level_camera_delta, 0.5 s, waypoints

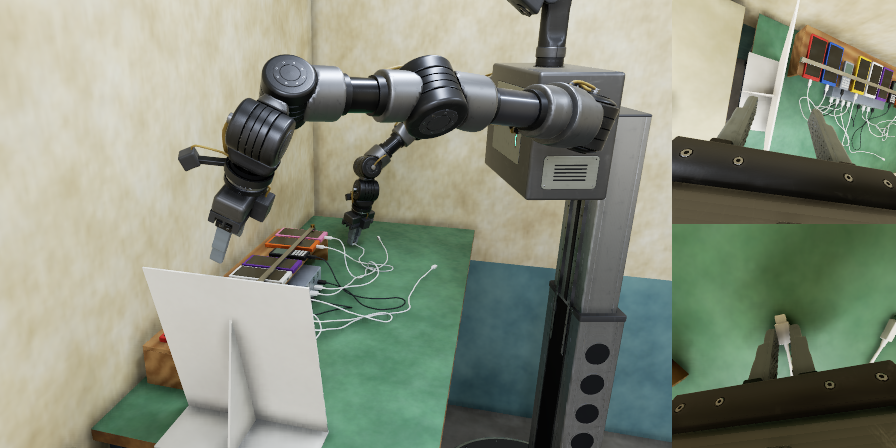R 57 708 1863, -20 95 22, 73 0 68, 15. L -170 309 814, -33 87 36, 27 -28 92, 60. Base. Camera 732, 0 33 94, 100 0 0

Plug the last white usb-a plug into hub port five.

R500449501501500501485 L500500500 B500500500
